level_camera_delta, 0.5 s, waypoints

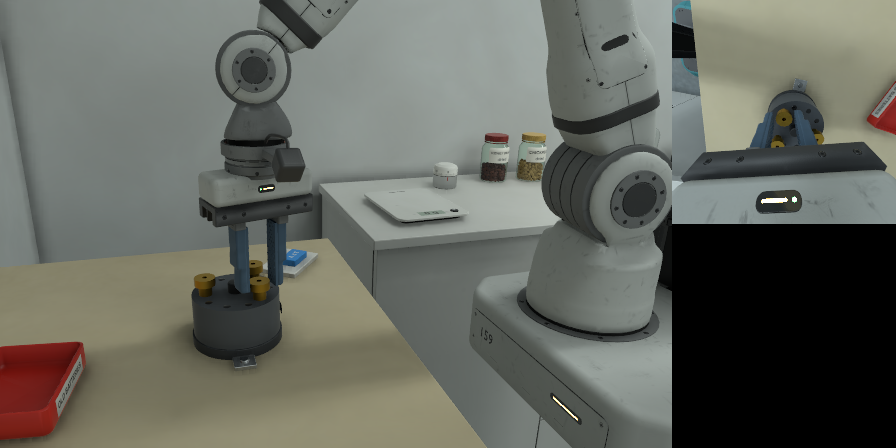R -83 257 571, -1 100 0, -84 -1 -54, 29. Base. Camera 343, 0 32 95, 100 -1 0

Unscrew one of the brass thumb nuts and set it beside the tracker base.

R500500500500636499500 B500500500
